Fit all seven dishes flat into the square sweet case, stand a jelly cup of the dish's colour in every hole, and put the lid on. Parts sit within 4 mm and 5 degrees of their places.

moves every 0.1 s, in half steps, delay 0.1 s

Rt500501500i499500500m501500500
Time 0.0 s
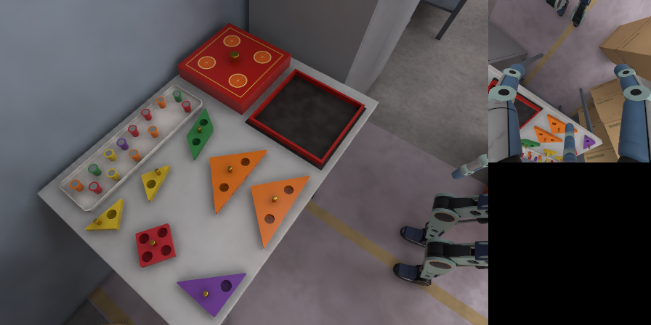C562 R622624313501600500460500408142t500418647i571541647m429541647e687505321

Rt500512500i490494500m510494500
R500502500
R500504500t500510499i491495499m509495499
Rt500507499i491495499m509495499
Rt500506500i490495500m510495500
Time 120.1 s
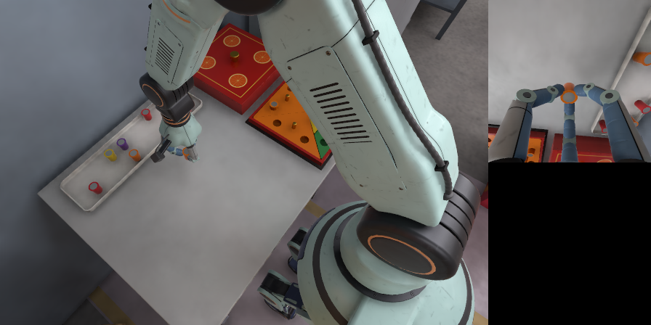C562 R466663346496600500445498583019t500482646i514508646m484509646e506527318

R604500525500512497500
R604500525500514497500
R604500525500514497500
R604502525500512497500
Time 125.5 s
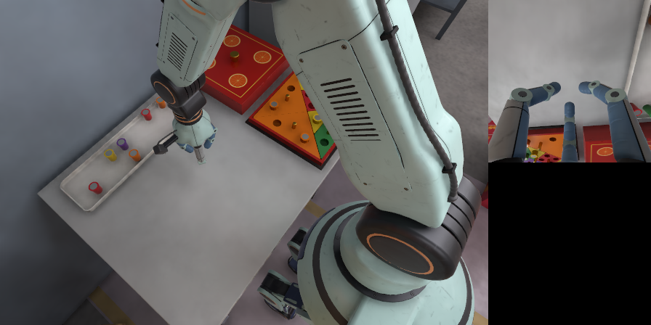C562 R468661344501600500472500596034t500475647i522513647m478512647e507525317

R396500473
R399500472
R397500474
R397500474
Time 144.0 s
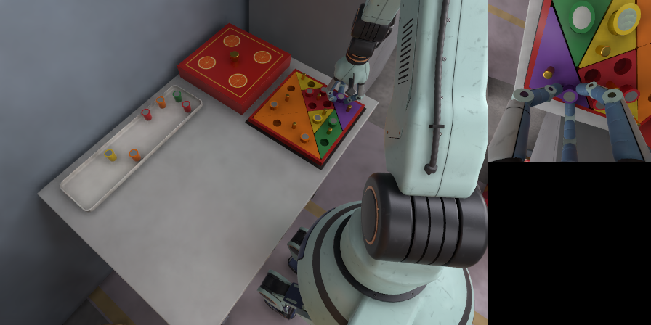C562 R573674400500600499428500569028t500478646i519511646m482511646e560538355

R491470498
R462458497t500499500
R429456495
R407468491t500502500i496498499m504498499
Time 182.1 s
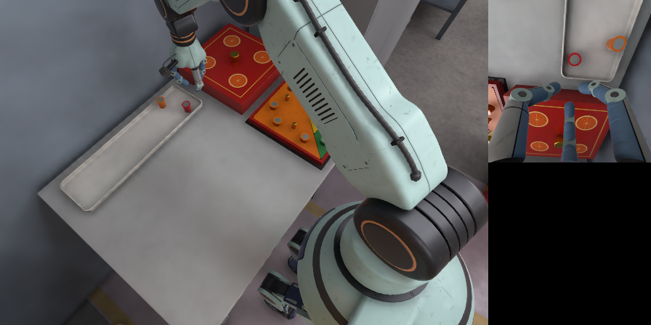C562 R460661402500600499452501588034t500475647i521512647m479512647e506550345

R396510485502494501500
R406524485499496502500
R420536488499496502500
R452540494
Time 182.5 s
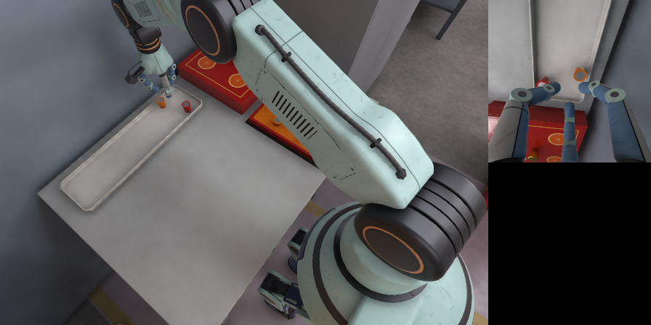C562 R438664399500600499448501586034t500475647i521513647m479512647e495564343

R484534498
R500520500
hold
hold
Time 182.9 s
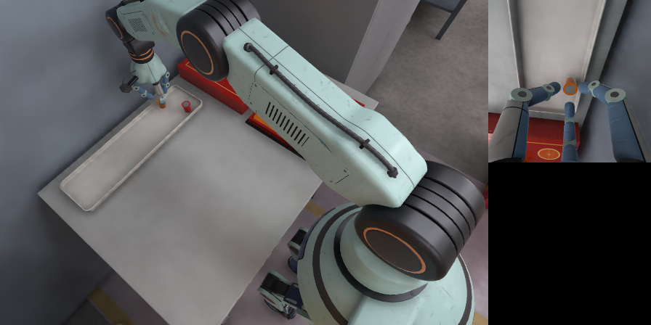C562 R434670399500600499448501585034t500475647i521513647m479512647e492573343

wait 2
R499506502
R497512500
R497518500
R500520500t500501499i498499499m501499499
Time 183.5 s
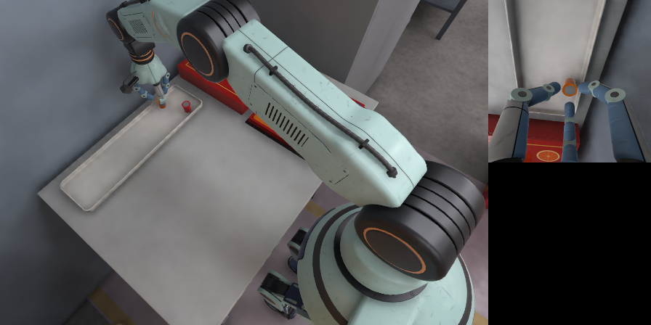C562 R434671399500600499448501585034t500475647i521513647m479512647e491574344

R500516500t500505499i494496498m506497498
R500510500t500505500i496497500m504498500
R500506500t500509501i497498501m507496501
R500504500t500501501i500500501m500500501
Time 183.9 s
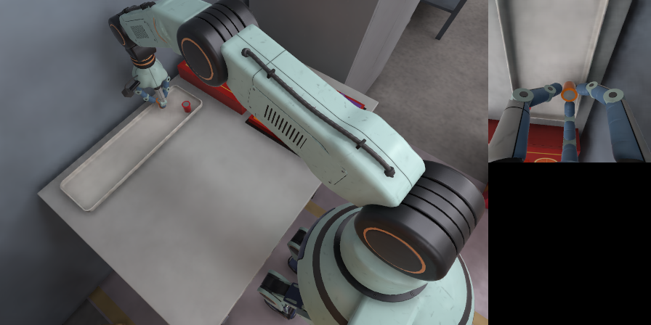C562 R434675399500600499448501585026t500479646i518510646m482510646e491577344

Rt500501499i496498498m503498498
R500498500t500504497i490495495m508495495
R500484500t500508495i488493493m511494493
R504466501i490495495m510495495
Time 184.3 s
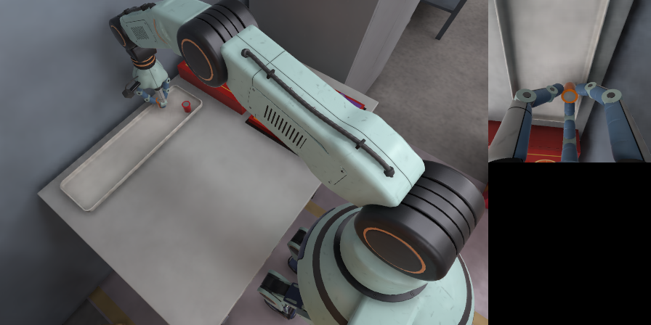C562 R434675399500600499448501585022t500481646i516509646m484509646e491577344

R528448503500502500500
R554438508500504500500
R579450511500510500500
R598472513500516500500m509496496
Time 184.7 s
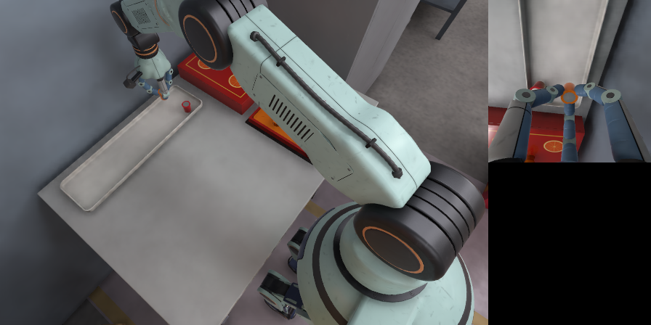C562 R440665400499600499449500586019t500482645i515508645m485509645e495565343

R608490513498520499500
R609498514500522497500
R611500515500520497500
R608498515498520499500
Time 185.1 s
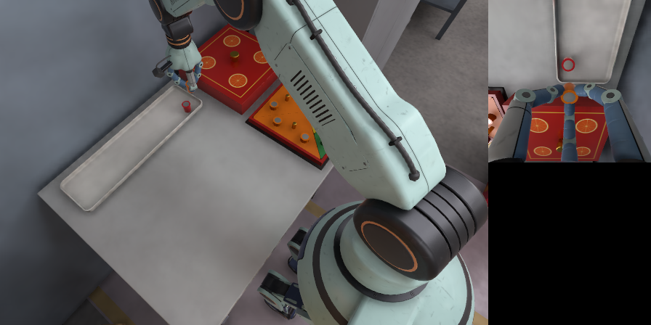C562 R462661402499600500462500592019t500482645i515508645m485509645e506550345

R606500514500520500500
R609500514500520500500
R609500514500522497500
R609500514500522497500
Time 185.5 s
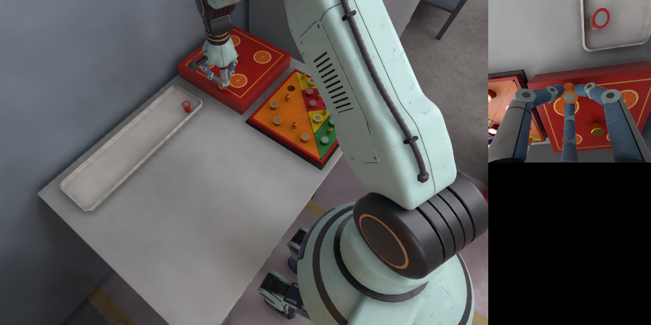C562 R486661405499600500476500597019t500482645i515508645m485509645e517542347

R608500515500520500500
R608500515500520500500
R609502514500520497500
R609504514500520497500
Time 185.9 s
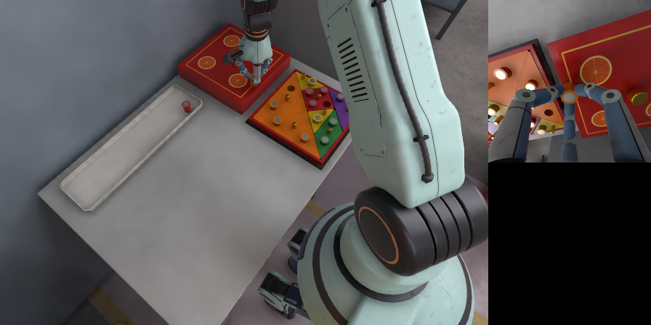C562 R510661408499600500492500600019t500482645i515508645m485509645e528538349

R605514513500518500500
R593526512500514500500
R563532509
R529530504
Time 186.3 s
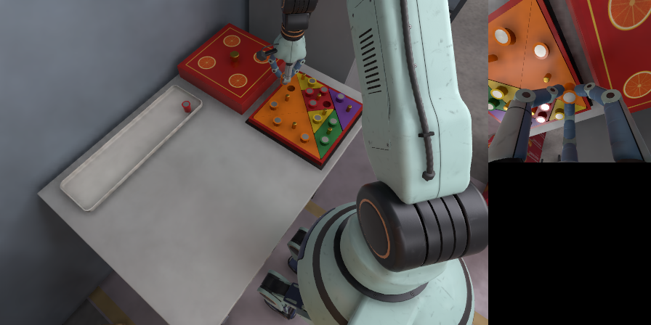C562 R532664411499600499505501600019t500482645i515508645m485509645e539538353

R510518503
R503506500
hold
hold
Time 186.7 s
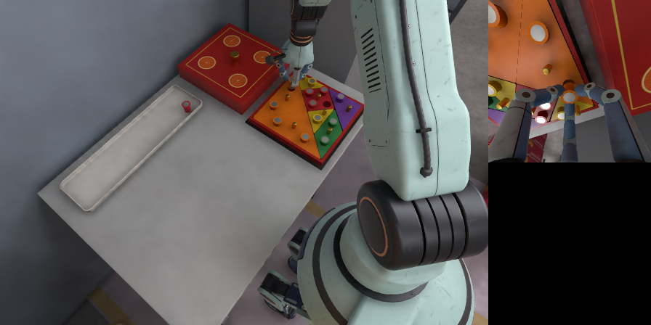C562 R536669412499600499506501600019t500482645i515508645m485509645e541540355

hold
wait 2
R498506499
R497512500
R499516502t500505498
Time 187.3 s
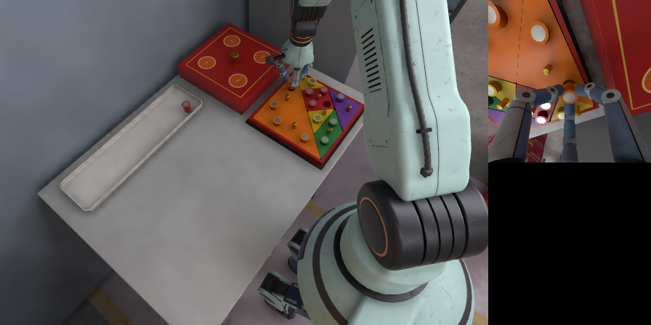C562 R536669412499600499506501600019t500482645i515508645m485509645e540541355

R500518500
R500520500
R500518500
hold
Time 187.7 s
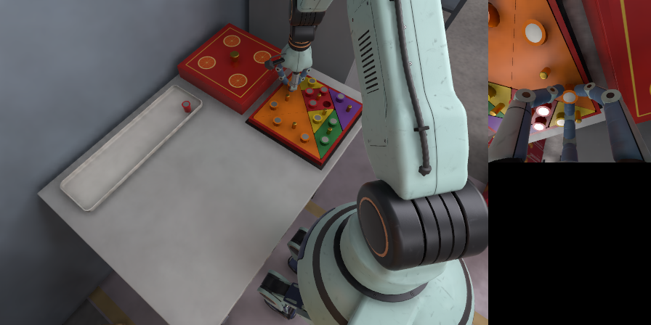C562 R536673412500600499506501600020t500482645i515508645m485509645e540543357

hold
hold
Rt500503499i495498498m505498498
Rt500500499i499500500m501500500
R500498500t500498500i502501500m498501500
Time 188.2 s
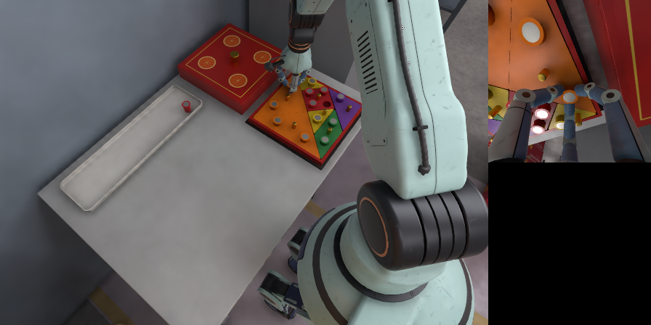C562 R536674412500600499506501600020t500482645i515509645m484509645e540544357

R500496500t500496500i503502500m497502500
R500496500i503502500m497502500
R500494500500502500500t500497500i503502500
R498480499t500498500i503502500m498501500
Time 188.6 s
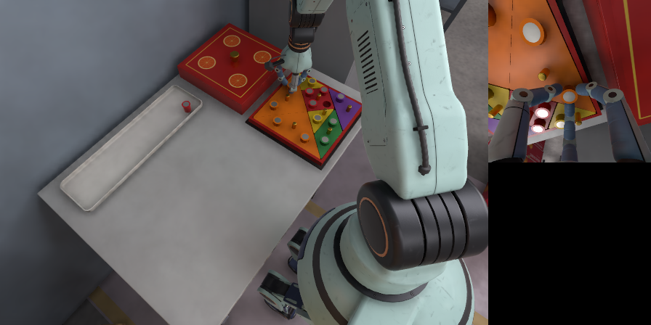C562 R536673412499600500506501600027t500478645i518510645m482511645e540543357

R492466497t500497501i503502501m497501501
R462454491500508500500m497502501
R431452486500518500500m499501501
R411466482500528500500t500503499i496498499m504498499
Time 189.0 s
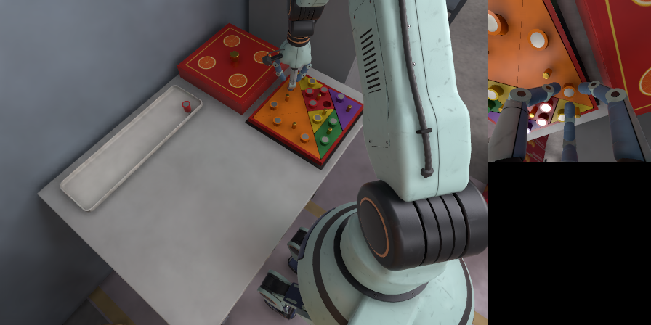C562 R533667411499600500509500600034t500475646i521512646m479512646e539539353

R410484481500534500500t500499500i500500501m501500500
R407494481500538500500t500500501i501500500m499500500
R407498481499538502500t500499501m498501501
R408500479499536502500
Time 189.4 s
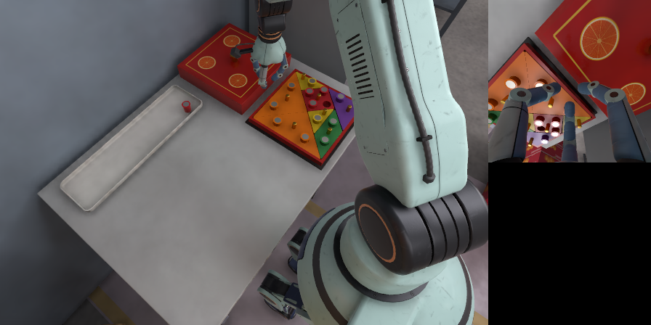C562 R513662407500600500533500594032t500475646i521512646m480512646e529537348

R408500479499538502500
R405500480499538502500
R407500481500538500500
R408500479500538500500
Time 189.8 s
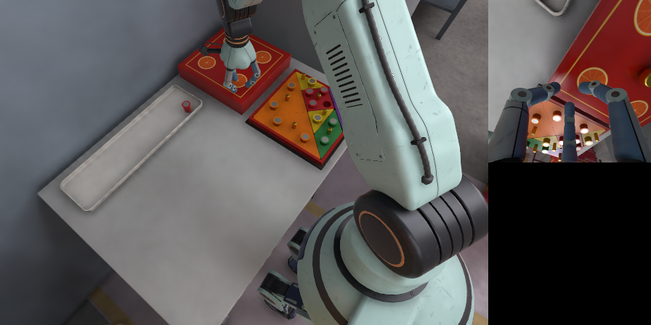C562 R493662403500600499558501581034t500475647i522512646m478512647e520539346

R408500479499538502500
R408502479499538502500
R407506481502538501500
R408518479502534501500
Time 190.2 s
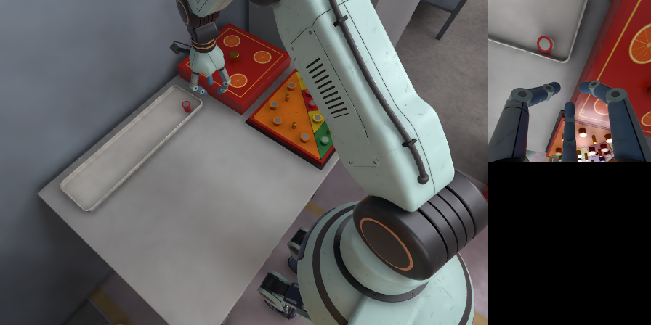C562 R473662398500600499579500561034t500475647i522512646m478512647e510544343

R414528481500526503500
R442536487499516502500
R474534495
R493520500
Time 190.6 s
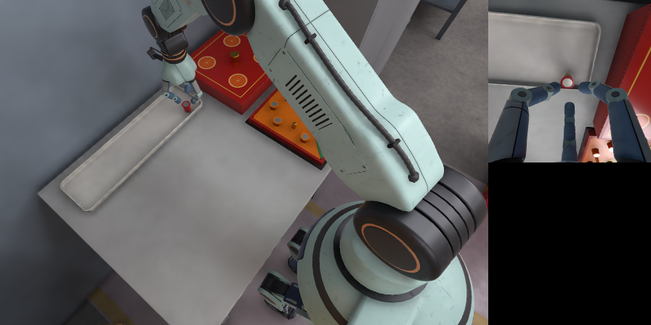C562 R456668395500600499589500545034t500475647i522512646m478512647e501553342

R500506500
hold
hold
hold
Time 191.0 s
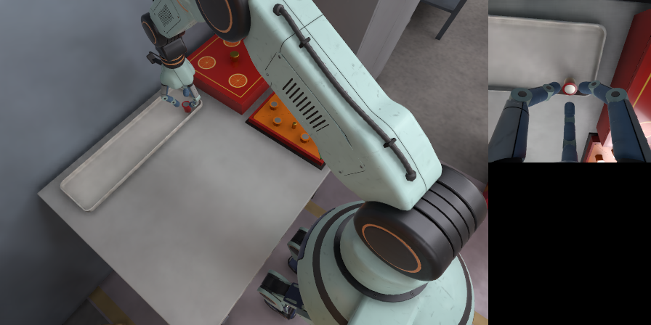C562 R455670394500600499590500544034t500475647i522512646m478512647e500555343

R500506500
R499512502
R499516502
R500518500t500501499m501499499
R500516500t500504499i496498499m506497498
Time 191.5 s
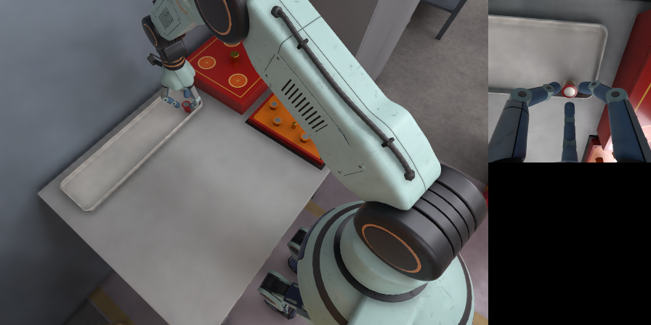C562 R455672395500600499590500544034t500475647i522512646m478512647e500556343

R500510500t500505500i497498500m504498500
R500506500t500503500i498499500m501499500
Rt500503499i496498499m504498499
Rt500504500i497499500m503498500
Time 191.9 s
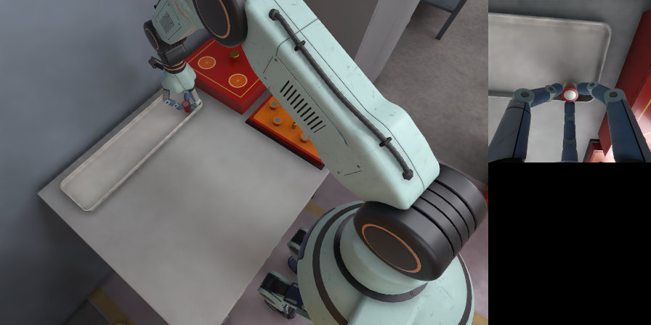C562 R455675395500600499590500544027t500479646i519511646m482511646e499558344

R500496500
R500484500t500501499i498499499m502499499
R503466500t500504497i493496496m507496496
R517444500t500507496i489493494m511494494
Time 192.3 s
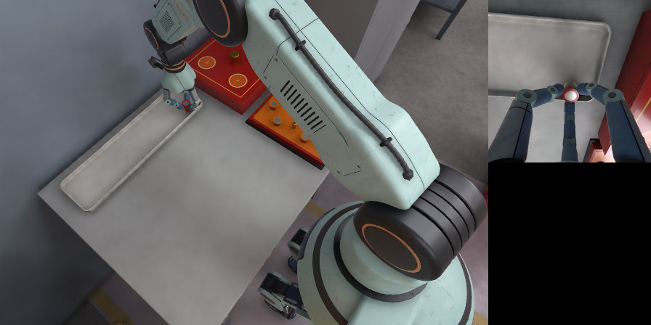C562 R455673395500600499590501545024t500481646i518511646m483510647e500557343

R537428500500502500500
R567440500500508500500
R592464501498514499500t500507497i491495496
R606484501498520499500
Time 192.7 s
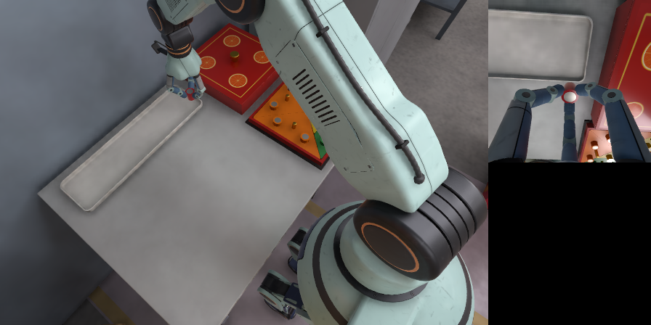C562 R463661395499600500591501542020t500482645i516509645m485508645e506545341

R608494503498522499500
R609498501500522500500
R609500501501522498500
R609500501500522497500
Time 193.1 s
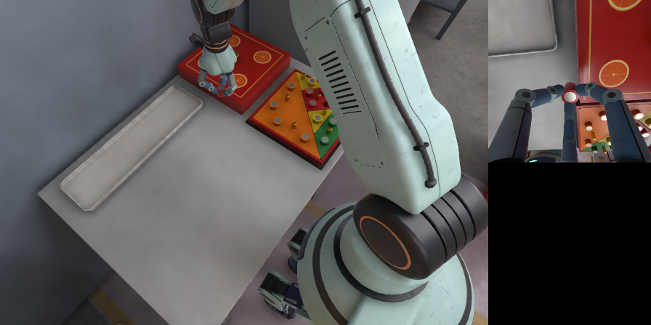C562 R486658395499600499596501528020t500482645i516509645m485508645e517535340

R609502501498524499500
R609500501498524499500
R609500501500522497500
R608500503501522498500
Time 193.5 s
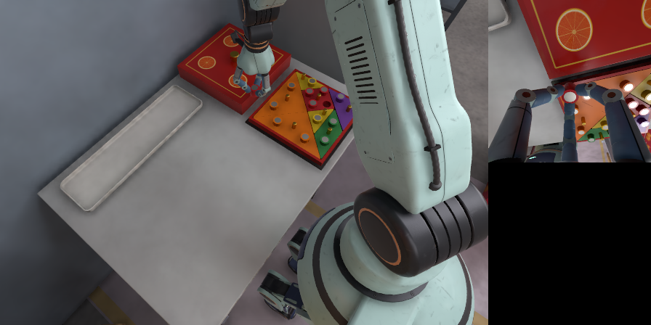C562 R510659395499600499599501510020t500482645i516509645m485508645e528530341

R609500501501522498500
R609500501498522499500
R609500501498522499500
R609504501500522497500
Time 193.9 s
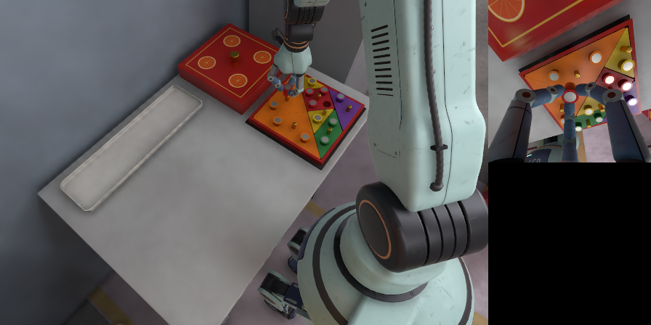C562 R533658395499600499600501493020t500482645i516509645m485508645e539527342

R604510500501520498500
R600524499501516498500
R584538500500510497500
R550542502
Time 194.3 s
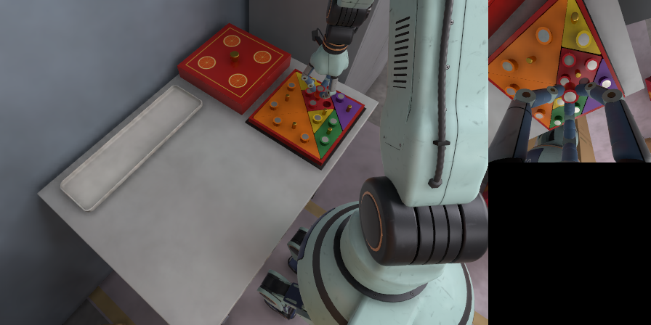C562 R556661395499600500598501479020t500482645i516509645m485508645e550527345

R516536502
R500522500
hold
hold
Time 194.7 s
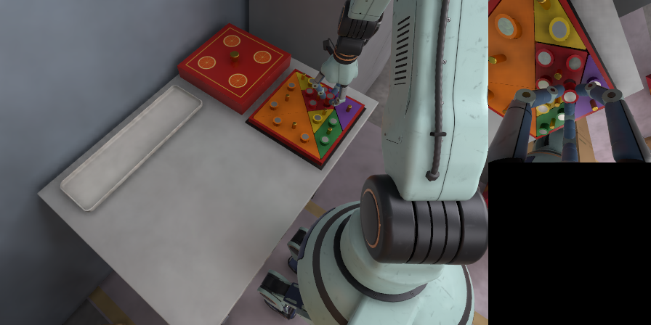C562 R563669395500600499597500477020t500482645i516509645m485508645e553532350

hold
R500500500
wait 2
R500506500
R500512500
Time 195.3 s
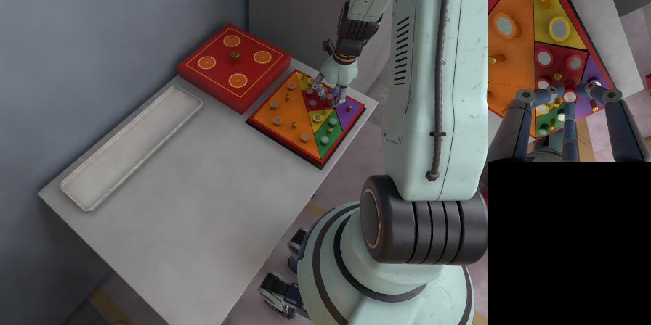C562 R563669395500600499597500477020t500482645i516509645m485508645e553532350

R499516502
R500516500
R498518499
R498518499
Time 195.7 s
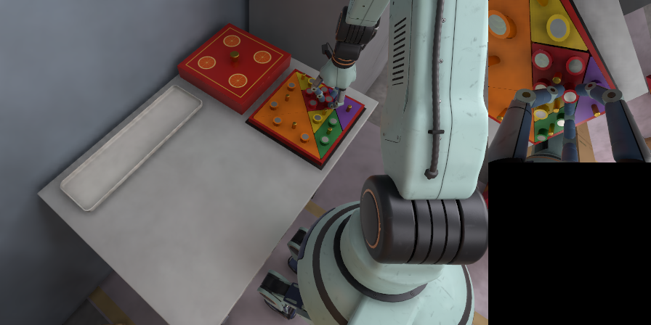C562 R563672395500600499597500477020t500482645i516509645m485508645e553534352

R500510500502500501500
hold
R500500500
hold
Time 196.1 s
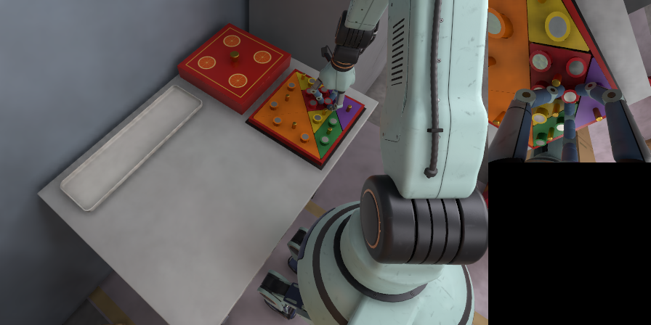C562 R563674395500600500597500477020t500482645i516509645m485508645e554536353

hold
Rt500503499i496497498m505498498
R500498500t500499500i499500500m501500500
Rt500498500i502501500m498501500
R500496500t500497500i502502500m497501500
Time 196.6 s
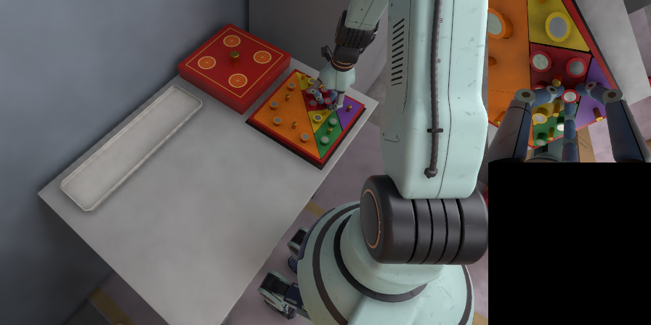C562 R562674395500600500597500477022t500481645i517509645m484509645e554535353

R500496500
R500494500m499501500
R500482500t500499500m498501500
R499468502m499501500
